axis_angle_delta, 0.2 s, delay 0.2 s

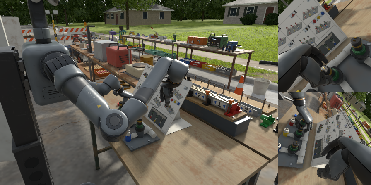R 524 -299 277, 0 0 -100, 42 91 0, 37, tips 16 20 123, 26 74 124, 6 74 125, -13 40 66. L 451 -50 139, 0 0 -100, -98 20 0, 37, tips 17 -20 124, 26 -74 125, 6 -74 125, -13 -40 67. Base. Camera -14 -903 665, 49 78 -39, 85 -53 0

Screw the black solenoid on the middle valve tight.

right position: 0.0 0.0 0.0; gripper: 3.8; thumb: -0.1 0.0 0.0; index: 0.0 0.0 0.1; middle: 0.0 0.0 0.0; ring: 0.0 0.0 0.0
left position: 0.1 -0.1 0.0; rotation: 0.02 0.00 1.00 33.4; gripper: 3.7; index: 0.0 -0.1 0.0; middle: 0.0 0.0 0.0; ring: 0.0 0.0 0.0
base: 0.0 0.0 0.0
